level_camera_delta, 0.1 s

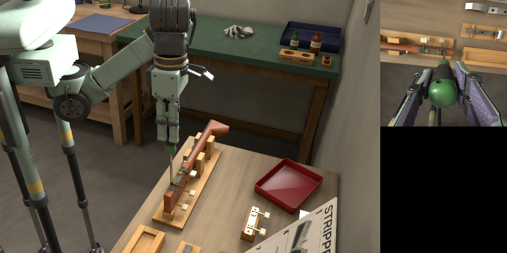R -30 416 597, 1 100 -4, -25 -3 -97, 33. Base. Camera 689, 1 57 82, 100 -3 0

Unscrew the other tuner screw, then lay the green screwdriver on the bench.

R500502500500441502491 B500500500
